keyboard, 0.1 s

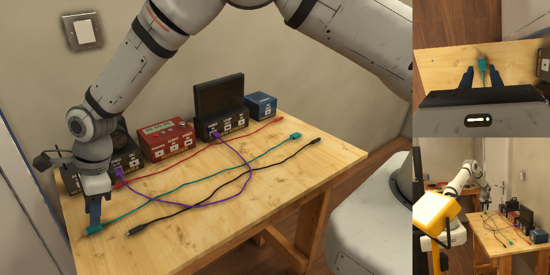R -278 449 416, -22 97 -13, -54 -1 84, 35. Base. Camera 500, -3 53 84, 100 6 0

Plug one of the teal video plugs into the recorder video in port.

> a1 f6 x6
